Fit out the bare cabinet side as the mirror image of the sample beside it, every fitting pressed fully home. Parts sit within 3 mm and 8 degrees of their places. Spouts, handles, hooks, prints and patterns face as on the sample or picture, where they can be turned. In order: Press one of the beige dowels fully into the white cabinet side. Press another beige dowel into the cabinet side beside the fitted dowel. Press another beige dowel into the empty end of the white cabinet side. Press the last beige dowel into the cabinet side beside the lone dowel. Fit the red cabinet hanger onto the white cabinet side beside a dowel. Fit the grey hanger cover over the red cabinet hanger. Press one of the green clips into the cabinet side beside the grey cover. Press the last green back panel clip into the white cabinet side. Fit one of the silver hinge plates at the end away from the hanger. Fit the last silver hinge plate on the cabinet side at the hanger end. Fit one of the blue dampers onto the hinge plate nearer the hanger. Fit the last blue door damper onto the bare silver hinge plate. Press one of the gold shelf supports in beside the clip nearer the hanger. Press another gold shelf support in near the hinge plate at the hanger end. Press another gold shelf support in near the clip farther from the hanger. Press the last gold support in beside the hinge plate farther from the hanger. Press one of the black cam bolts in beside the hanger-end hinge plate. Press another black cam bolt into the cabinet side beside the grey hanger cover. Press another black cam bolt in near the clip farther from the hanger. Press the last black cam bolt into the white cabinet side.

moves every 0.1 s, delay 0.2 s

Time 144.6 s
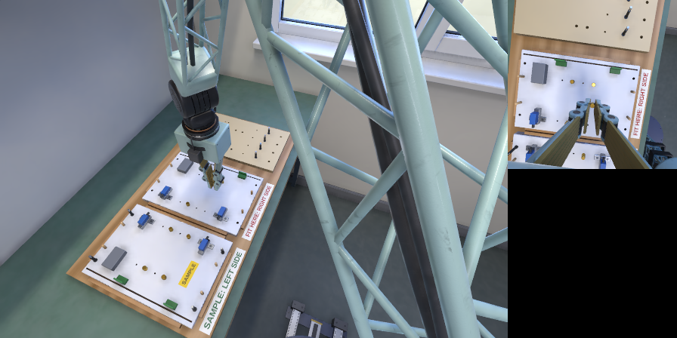C551 R464665362500600502592500462010e494478310

R491512480
R496510491
R499507497
R500503500
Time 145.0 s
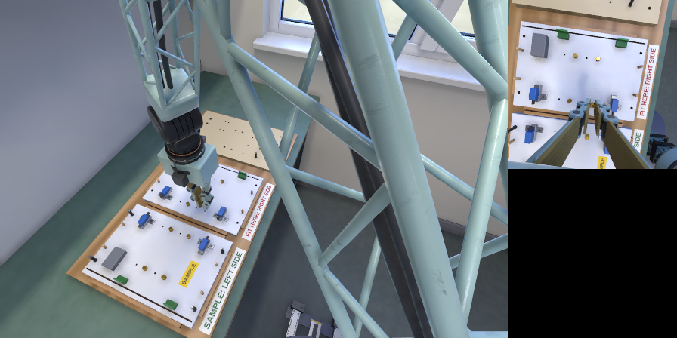C551 R459669350500600501593500462010e489478307

hold
hold
hold
R500503500
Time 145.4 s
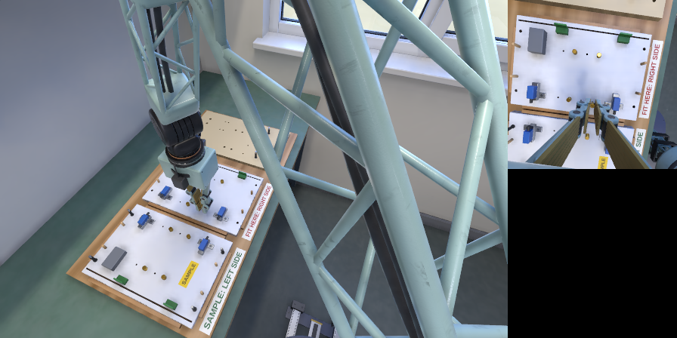C551 R458671350500600500593500462010e489479309

R500506500
R500508500
R500507500
R500506500
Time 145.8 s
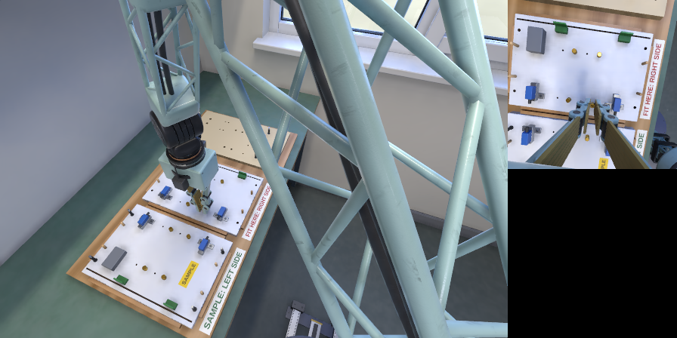C551 R459672349500600500593500462010e488480309

R500506500
R500508500
R500510500
R500510500
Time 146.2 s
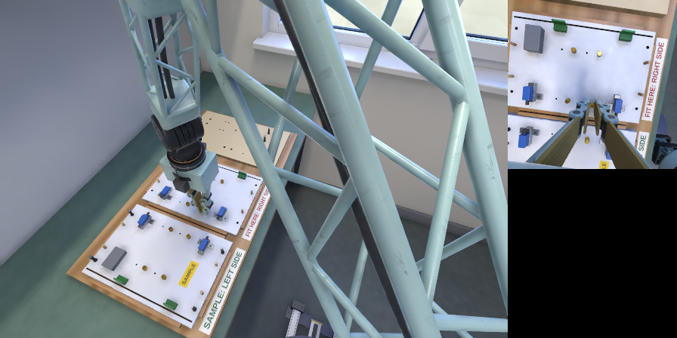C551 R458675350500600500593500462010e487482311

R500508500
R500506500
R500503500
R500501500
R500499500
hold
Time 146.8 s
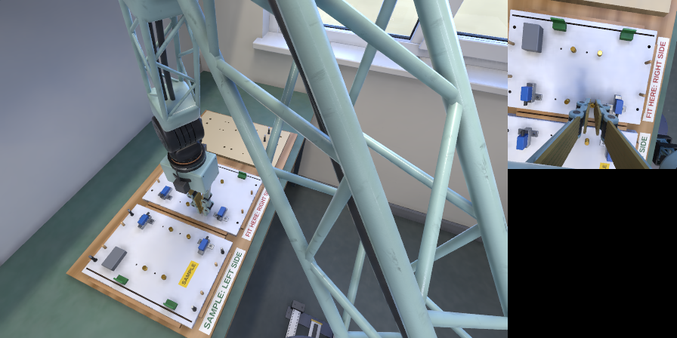C551 R458675350500600500593500462010e487483311

hold
R500499500500501500512
hold
R500499500500500500500
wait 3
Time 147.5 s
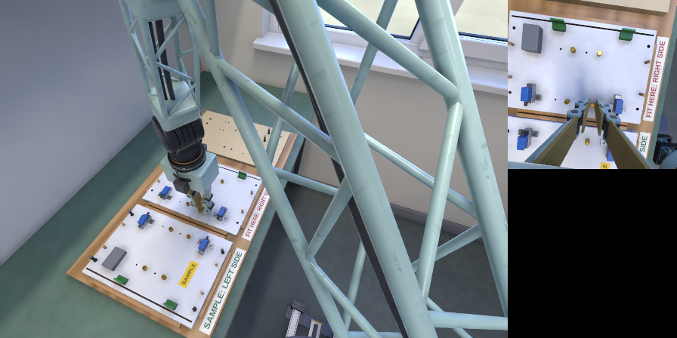C551 R458675350500600500592500462022e487482311

R500496500
R500489500
R504480504
R509471513
R516470524
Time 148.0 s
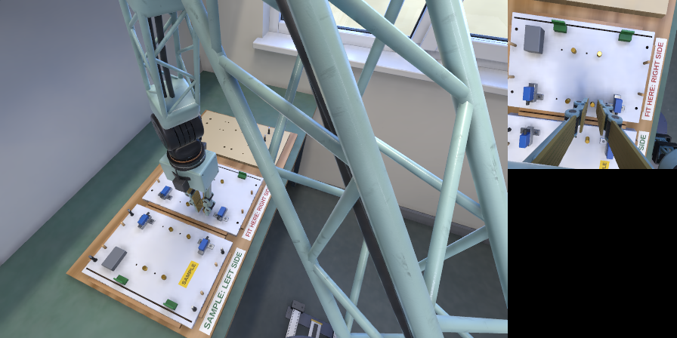C551 R459672350500600500592500462022e489479309

R522478534
R527489542
R529496544
R529499544
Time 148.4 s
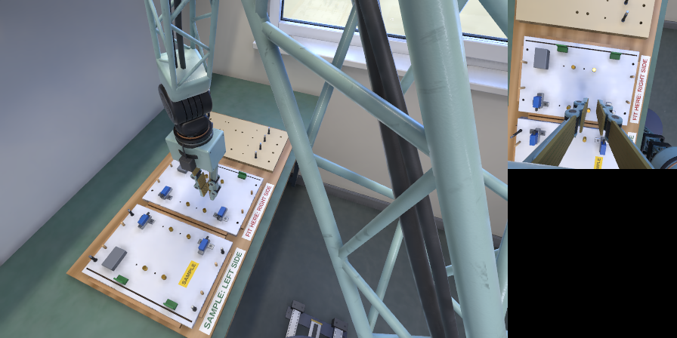C551 R466661362499600500592501462022e500475310

R528500544
R529501544
R529502544
R529501544
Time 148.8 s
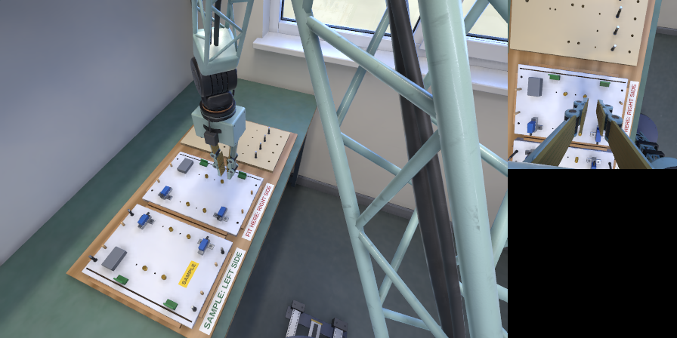C551 R479660381499600499592500462022e509480321

R529500544
R528501545
R528502545
R528504542
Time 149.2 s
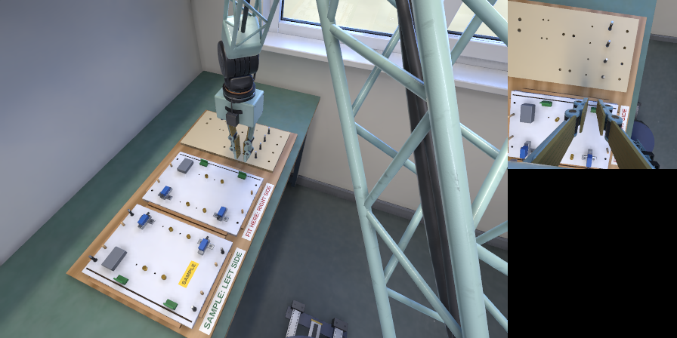C551 R492660400499600498592500462022e518486331

R526506539
R520509530
R513513520
R506512511
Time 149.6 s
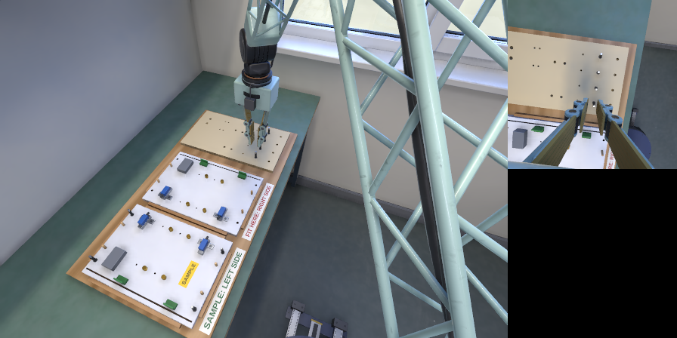C551 R502661416499600498592500462022e523491338

R502508505
hold
hold
hold
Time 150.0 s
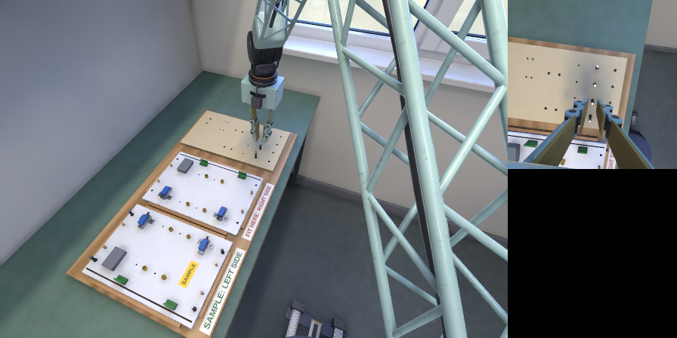C551 R506665422499600499592500462022e525496343

R500506500
R500513500
R500520500
R500522499
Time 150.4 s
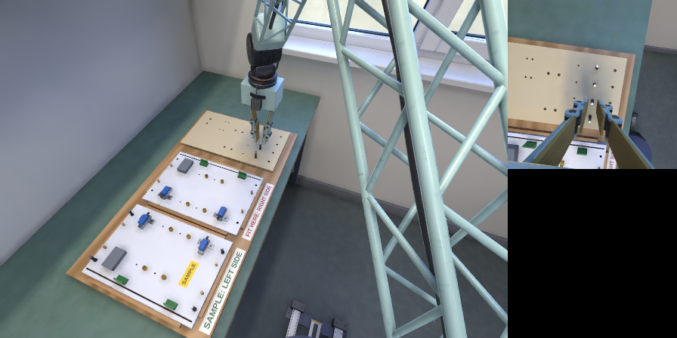C551 R506667422500600500592500462022e524497344

R499517500
R499509500
R500503500
hold
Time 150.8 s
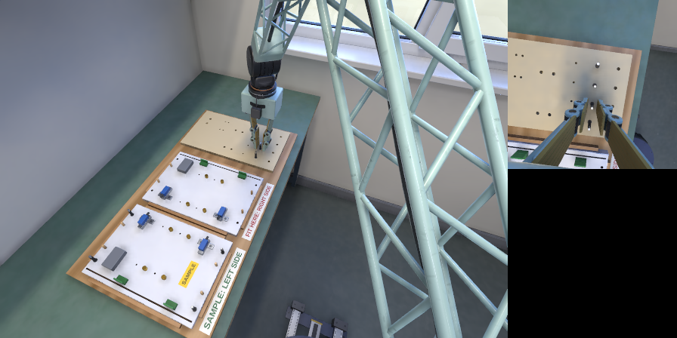C551 R506675422500600500592500462022e523502347

hold
R500500500500500500478
hold
hold
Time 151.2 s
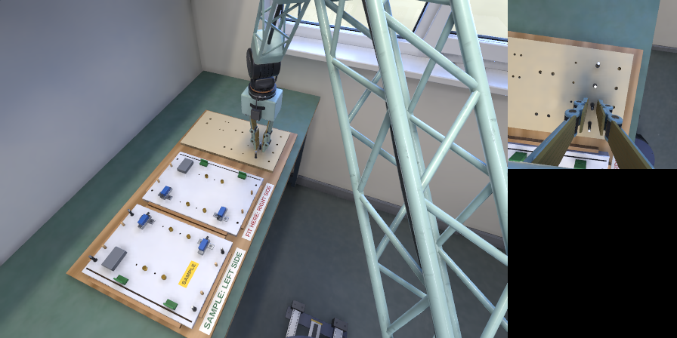C551 R506676422500600500592500462022e523502347

hold
hold
hold
R500499500
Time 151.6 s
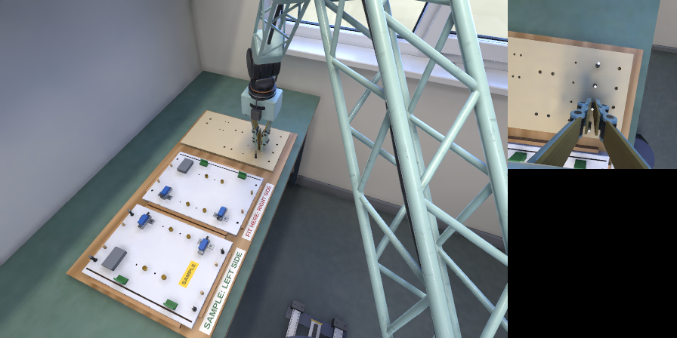C551 R506676422500600500592500462006e523502347

R500493500
R498485499
R490476494
R479473489
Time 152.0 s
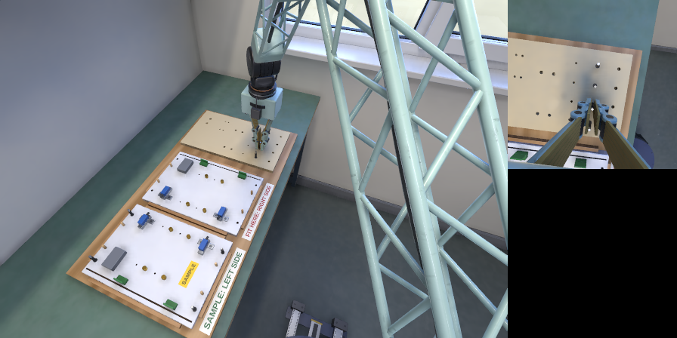C551 R506673422500600500592500462006e524499345

R466478482
R458489477
R454496475
R454498476
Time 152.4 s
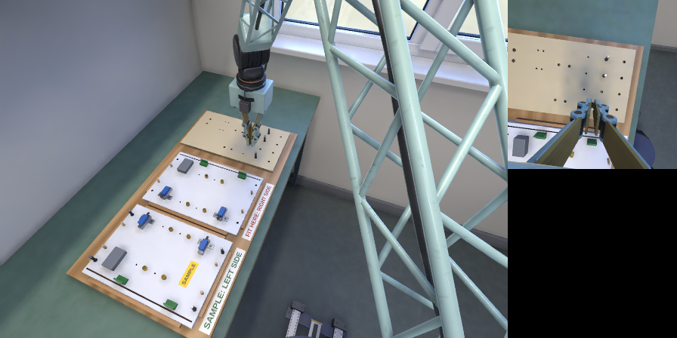C551 R492664414500600501592500461006e516492337

R454500476
R454501475
R454500475
R454500476
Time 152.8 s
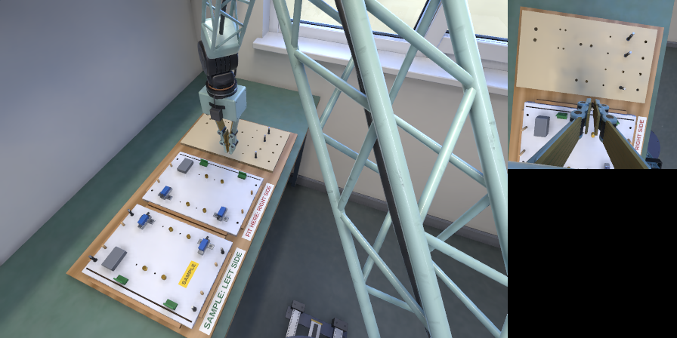C551 R472663404501600501592499461006e503491331

R454500476
R454500476
R454500476
R454500476
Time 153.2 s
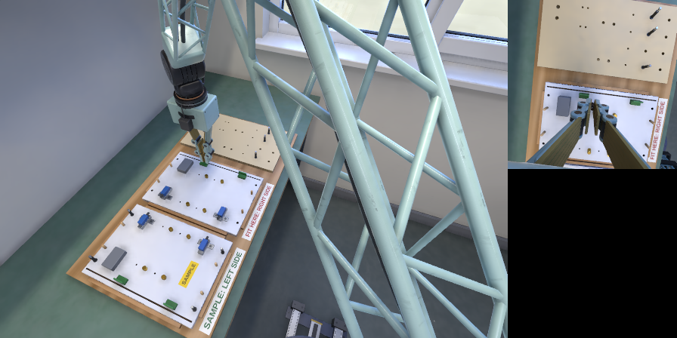C551 R452663393501600500592499461006e491491324

R454500476
R454500475
R454501475
R455503476
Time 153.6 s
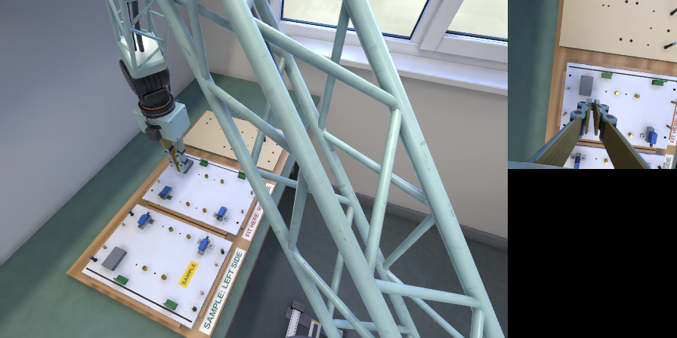C551 R431663382501600500592499461006e479492317

R458506478
R464509481
R476513488
R489516494
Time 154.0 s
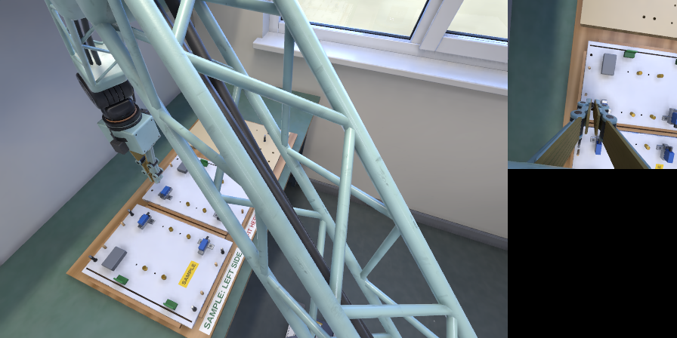C551 R412665372501600500592499462006e467496312

R497512498
R500505500
hold
R500501500
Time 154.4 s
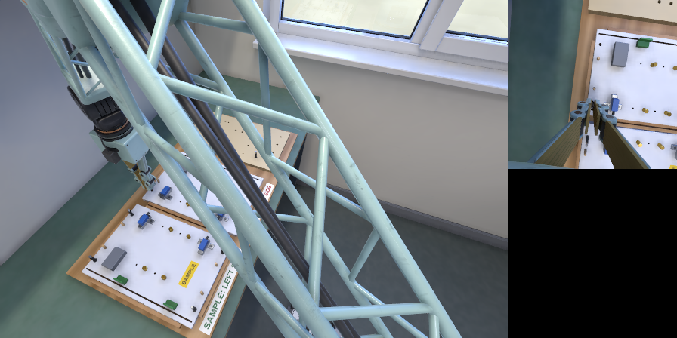C551 R409670371500600500592500462006e465499313

hold
hold
R500503500
R500506501
R500508501
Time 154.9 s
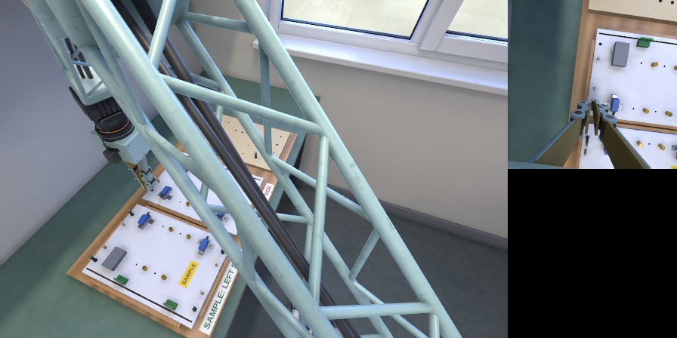C551 R409670371500600500592500462006e464499313

R501508500
R500509500
R500511500
R500512500
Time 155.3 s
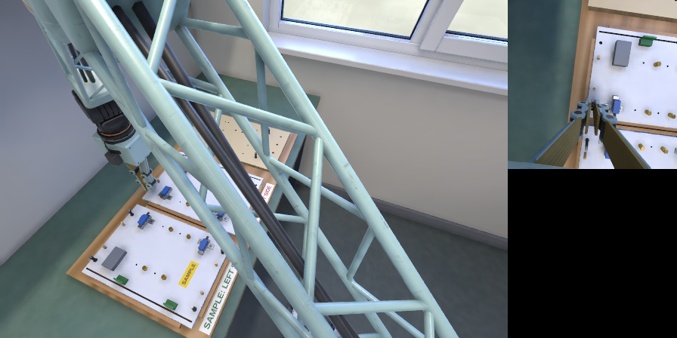C551 R409674371500600500592500462006e463501314

R500513500
R500516500
R500518500
R500515500
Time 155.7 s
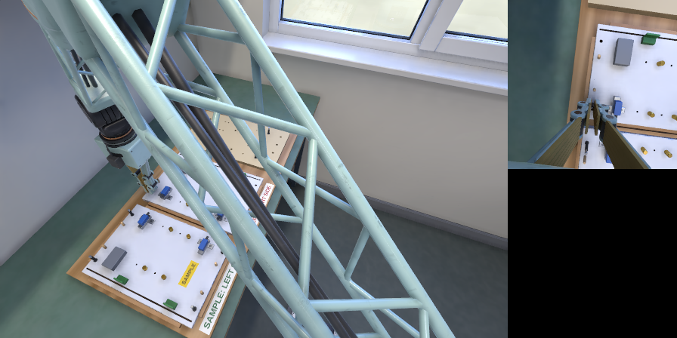C551 R409676371500600500592500462006e463503315

R500510500
R500504500
R500500500
R500499500
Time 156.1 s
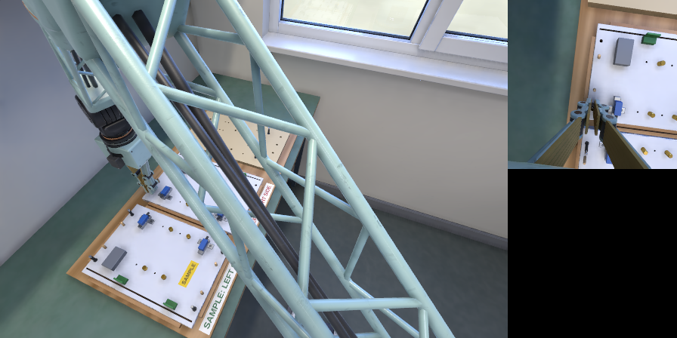C551 R409676371500600500592500462006e463502315

hold
hold
R500498500500500500516
hold
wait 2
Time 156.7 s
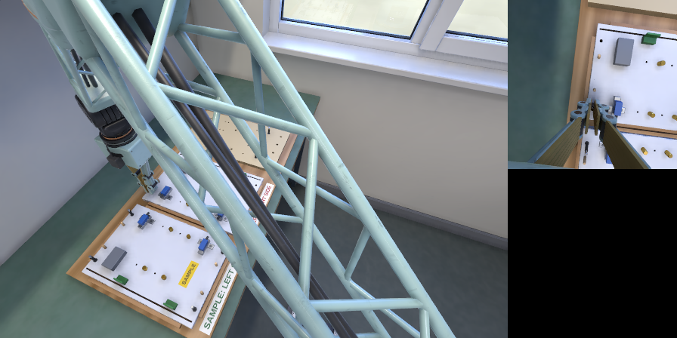C551 R409676371500600500592500462006e463502315

hold
hold
R501497500
R500489500
R502476501
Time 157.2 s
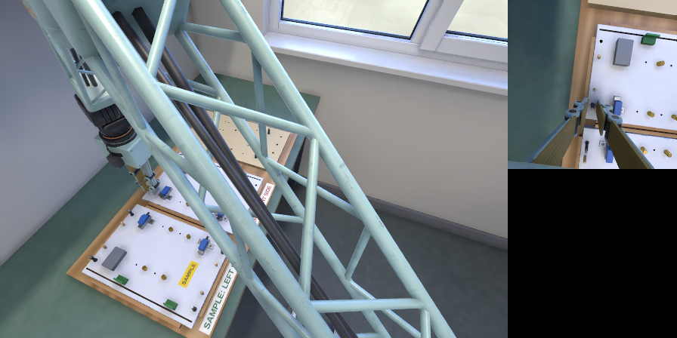C551 R409675371500600500592500462022e463502314

R505464503
R515461510
R528468520
R538480527
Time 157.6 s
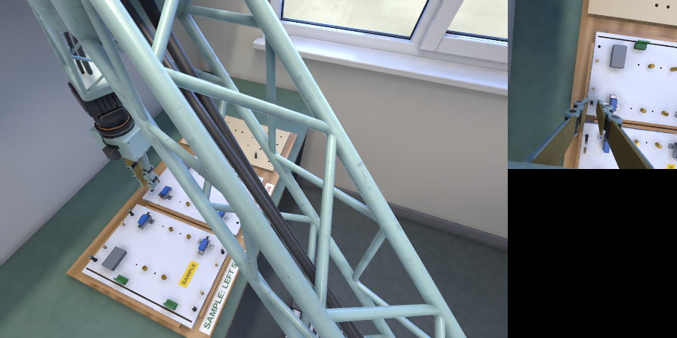C551 R411663372500600501592501462022e470493311

R542490530
R544496531
R544500531
R544501531
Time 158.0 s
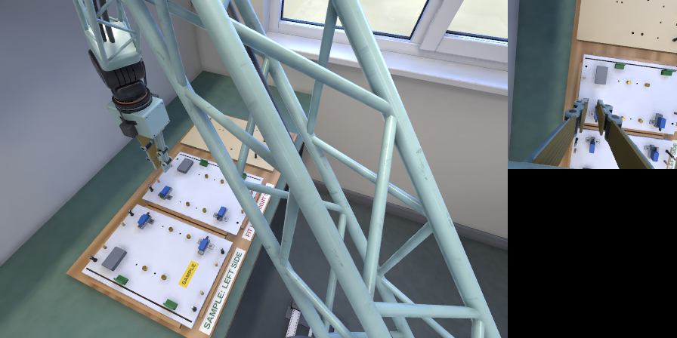C551 R428655384499600500592501462022e482489316

R544500531
R544500531
R544500530
R544501531
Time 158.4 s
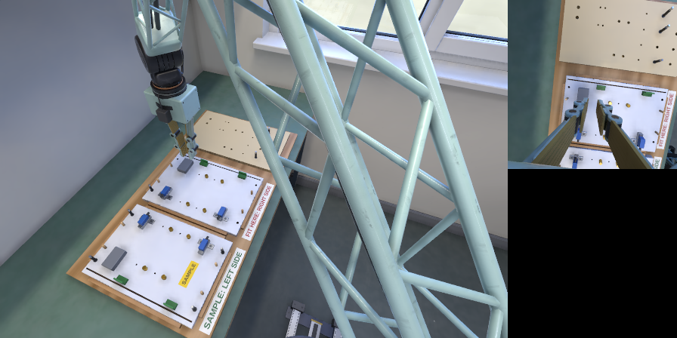C551 R447655397499600499592501462022e493490324

R544500531
R544500531
R544500531
R544501530
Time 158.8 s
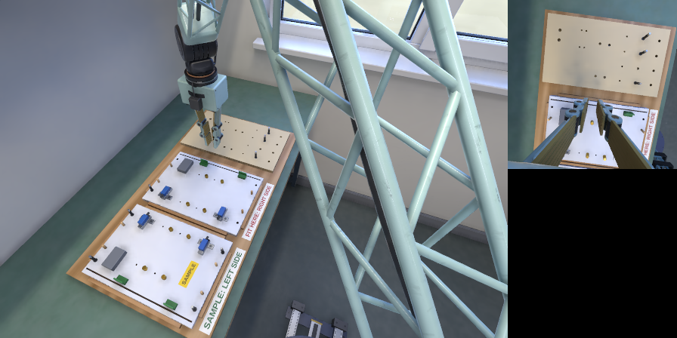C551 R467655411499600499592501462022e505492332

R544501531
R543500531
R543500531
R544501530
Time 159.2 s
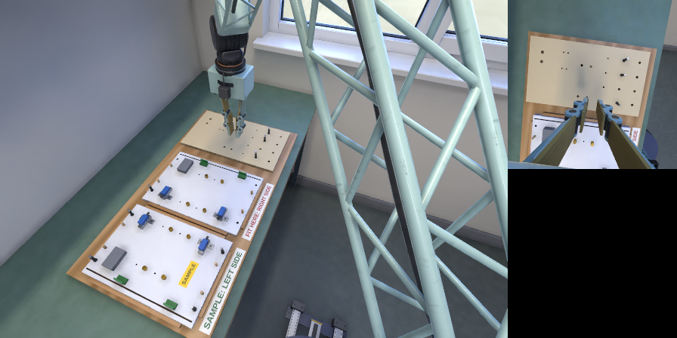C551 R484655423499600499592501462022e513494338

R544503530
R541508529
R537514527
R527520519
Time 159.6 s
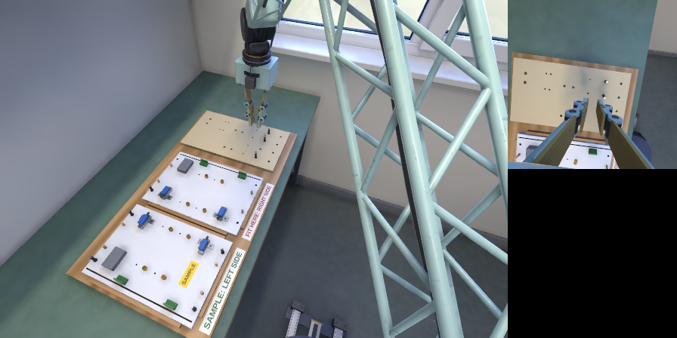C551 R504655436499600499592500462022e525499345

R514521510
R503517503
R499510500
R499504499
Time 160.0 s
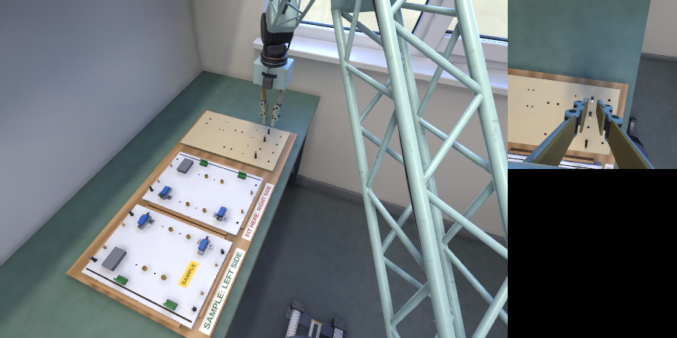C551 R516664445499600499592500462022e531508353

R500501500
hold
hold
hold
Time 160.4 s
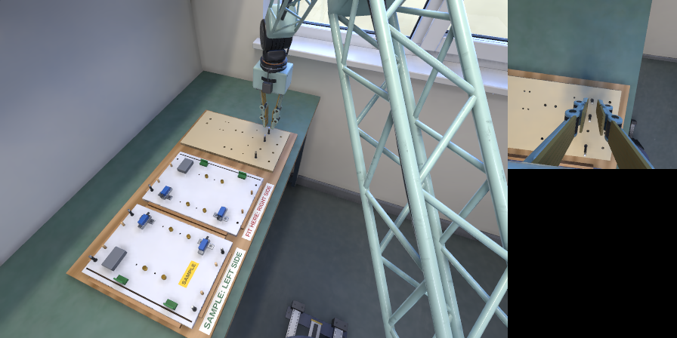C551 R516666445500600500592500462022e531508353

R499506500
R499512500
R500520500
R500522500
R500517501
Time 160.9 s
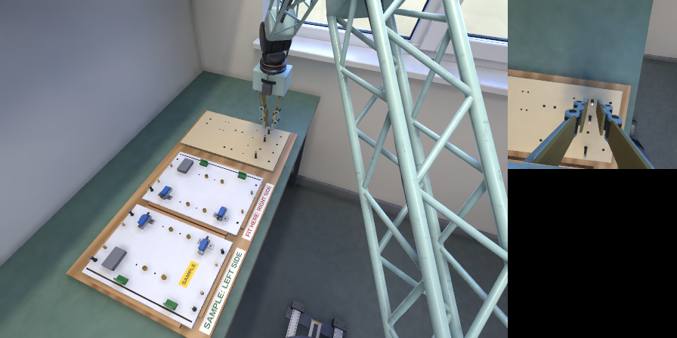C551 R516669445500600500592500462022e530511355

R500509500
R500503500
hold
hold
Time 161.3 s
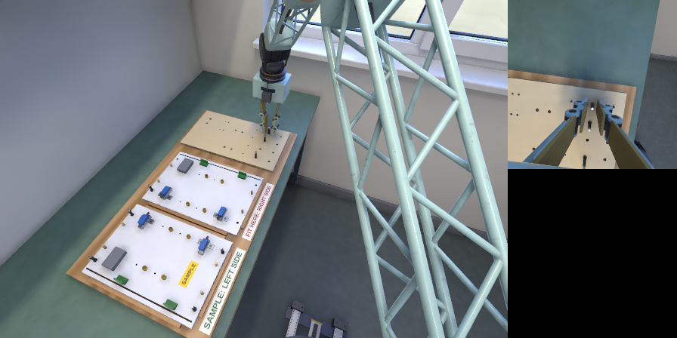C551 R516675445500600500592500462022e530514357

R500500500
R500500500501500500478
hold
R500500499
hold
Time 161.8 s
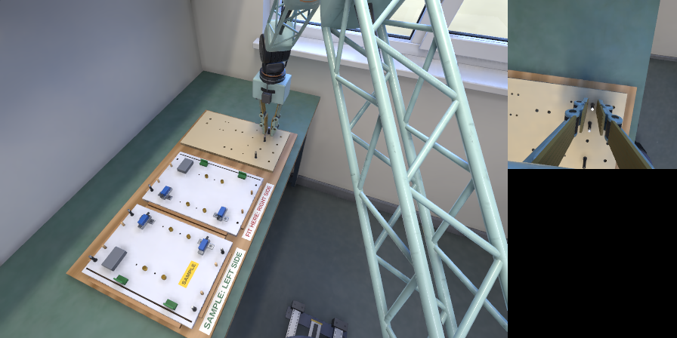C551 R516676445500600501592500462022e530513356

hold
hold
R500499500
R500492500
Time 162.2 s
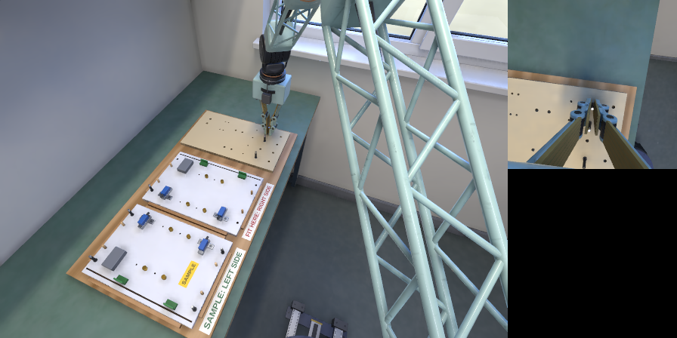C551 R516676445500600501592500462006e530513356

R497483499
R484477493
R468476487
R456483483499499499500
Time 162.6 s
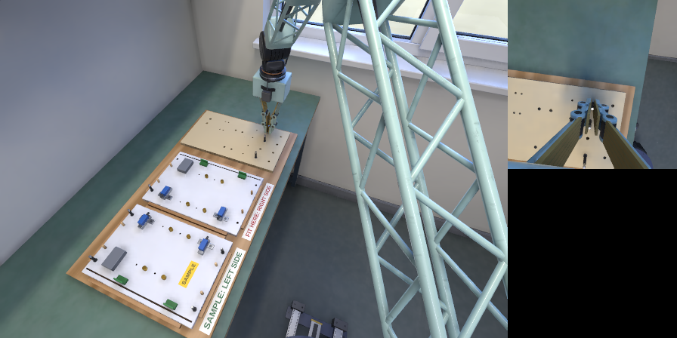C551 R515672444500600501592501462006e530511355

R451492480
R448498479
R448499478
R448500479
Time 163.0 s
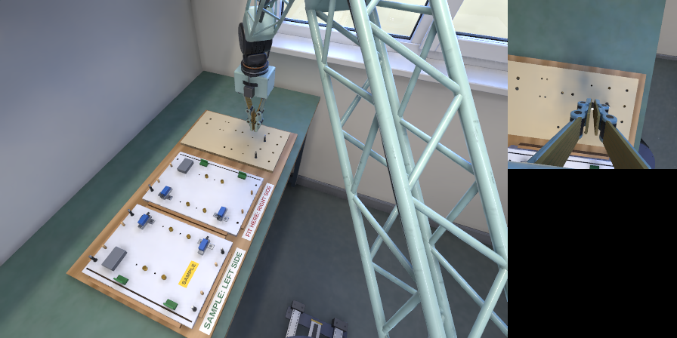C551 R495665436501600501593499462006e516504347

R449501479
R448500479
R448500479
R449500479
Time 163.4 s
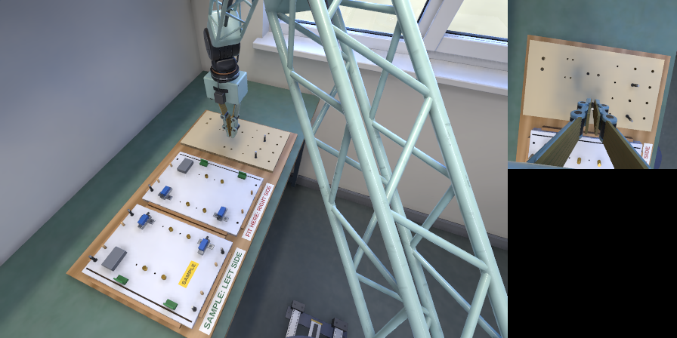C551 R472665427501600501593499462006e502504342

R449501478
R448501478
R448501479
R451503481
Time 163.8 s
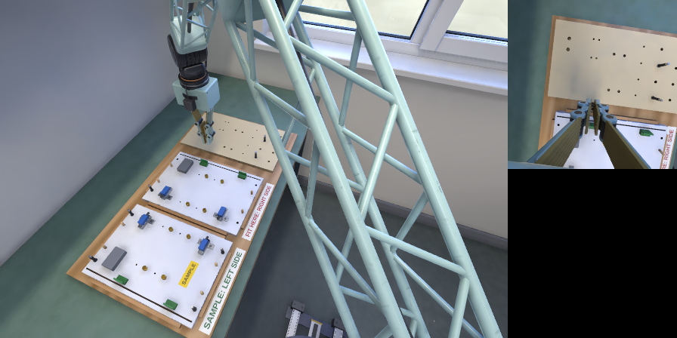C551 R452665419501600501593499462006e492504338

R456506482
R467510487
R479512492
R491511496
